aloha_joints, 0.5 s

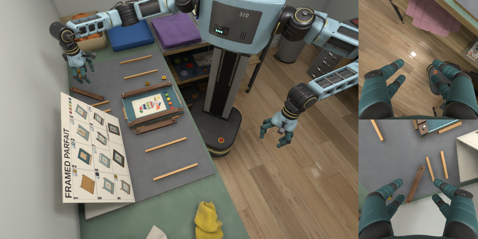R joints 49 63 -28 62 -116 103 141, 474 -565 955, -1 3 -100, 90 43 0, 59, tips 19 -37 131, 19 38 131, -19 38 131, -19 -38 131. L joints 69 87 -84 129 -109 68 -53, 403 313 905, 24 -4 -97, -17 -99 0, 55, tips 19 35 131, 19 -35 131, -19 -35 131, -19 35 131. Torso joints 705. Base. Camera 908 134 1636, -49 -24 -84, -43 90 -1
[1.208, 1.510, -1.468, 2.258, -1.904, 1.182, -0.931, 0.49, 0.019, 0.035, 0.131, 0.019, -0.035, 0.131, -0.019, -0.035, 0.131, -0.019, 0.035, 0.131, 0.861, 1.103, -0.488, 1.083, -2.020, 1.798, 2.458, 0.53, 0.019, -0.037, 0.131, 0.019, 0.038, 0.131, -0.019, 0.038, 0.131, -0.019, -0.038, 0.131, 0.705, 0.000, 0.000, 0.000]

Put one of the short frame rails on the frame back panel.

[1.209, 1.511, -1.467, 2.259, -1.902, 1.184, -0.931, 0.50, 0.019, 0.036, 0.131, 0.019, -0.036, 0.131, -0.019, -0.036, 0.131, -0.019, 0.036, 0.131, 0.775, 0.950, -0.474, 0.811, -2.148, 1.544, 2.684, 0.53, 0.019, -0.038, 0.131, 0.019, 0.039, 0.131, -0.019, 0.038, 0.131, -0.019, -0.038, 0.131, 0.704, 0.000, 0.000, 0.001]
